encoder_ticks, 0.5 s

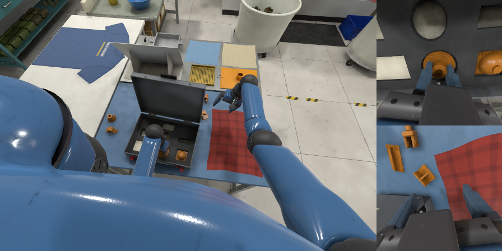R joints -15 43 43 20 -84 6, 640 10 137, -4 34 -94, 11 -93 -34, 94. L joints 10 -19 111 0 -93 -17, 313 255 43, 0 0 -100, -13 -99 0, 29. Torso joints 781. Base. Camera 91 22 888, 44 16 -89, 34 -94 0
1879,2537,2539,2272,1097,2120,94,2158,1834,3313,2049,995,1853,29,781,0,0,2048

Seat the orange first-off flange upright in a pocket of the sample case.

1879,2537,2538,2273,1097,2120,94,2158,1833,3311,2049,999,1853,53,781,0,0,2048
